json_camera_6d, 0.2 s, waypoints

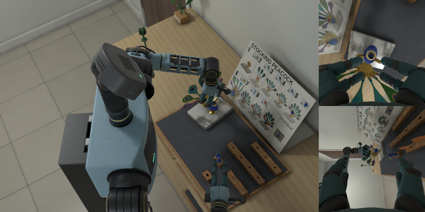R 229 253 1619, 15 -66 74, 17 75 63, 112, tips 19 -66 131, 19 66 131, -19 66 131, -19 -66 131. L 232 -28 1945, 11 57 82, -57 71 -42, 32, tips 19 24 109, 19 -24 109, -19 -24 109, -19 24 109. Base. Camera 1669, -14 -61 -78
{"right": {"position": [0.229, 0.253, 1.619], "rotation": [0.974, -0.027, -0.226, 0.168, 0.755, 0.634], "gripper": 0.112, "thumb": [0.019, -0.066, 0.131], "index": [0.019, 0.066, 0.131], "middle": [-0.019, 0.066, 0.131], "ring": [-0.019, -0.066, 0.131]}, "left": {"position": [0.232, -0.028, 1.945], "rotation": [0.818, 0.417, -0.396, -0.565, 0.710, -0.420], "gripper": 0.032, "thumb": [0.019, 0.024, 0.109], "index": [0.019, -0.024, 0.109], "middle": [-0.019, -0.024, 0.109], "ring": [-0.019, 0.024, 0.109]}, "base": [0.000, 0.000, 0.000]}

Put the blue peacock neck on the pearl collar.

{"right": {"position": [0.228, 0.253, 1.619], "rotation": [0.974, -0.027, -0.227, 0.168, 0.755, 0.634], "gripper": 0.112, "thumb": [0.019, -0.066, 0.131], "index": [0.019, 0.066, 0.131], "middle": [-0.019, 0.066, 0.131], "ring": [-0.019, -0.066, 0.131]}, "left": {"position": [0.233, -0.028, 1.942], "rotation": [0.813, 0.424, -0.399, -0.572, 0.706, -0.418], "gripper": 0.032, "thumb": [0.019, 0.024, 0.109], "index": [0.019, -0.024, 0.109], "middle": [-0.019, -0.023, 0.109], "ring": [-0.019, 0.024, 0.109]}, "base": [0.000, 0.000, 0.000]}
